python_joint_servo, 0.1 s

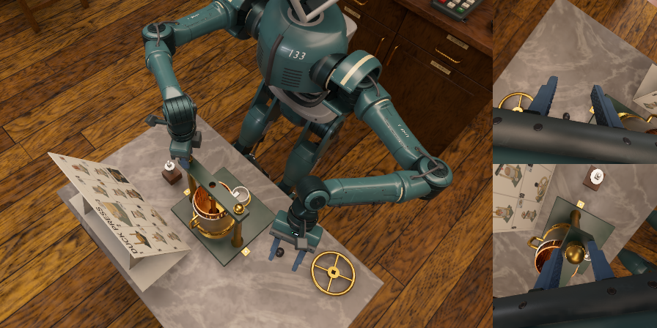R joints 95 7 -82 73 -88 99 117, 495 18 275, 0 1 -100, -77 -64 -1, 38. L joints 91 74 -83 109 -112 81 57, 509 404 271, 47 18 -86, 36 -93 0, 50. Torso joints 401. Base. Camera 782 502 1178, -38 -34 -86, -72 70 4
right.servo_j([1.655, 0.120, -1.431, 1.273, -1.534, 1.732, 2.036])
right.gripper.move(0.038)
left.servo_j([1.590, 1.285, -1.444, 1.898, -1.963, 1.408, 0.993])
left.gripper.move(0.050)
torso.move(0.401)
base.move(0.000, 0.000, 0.000)

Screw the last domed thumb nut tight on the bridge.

right.servo_j([1.653, 0.119, -1.427, 1.269, -1.535, 1.736, 1.556])
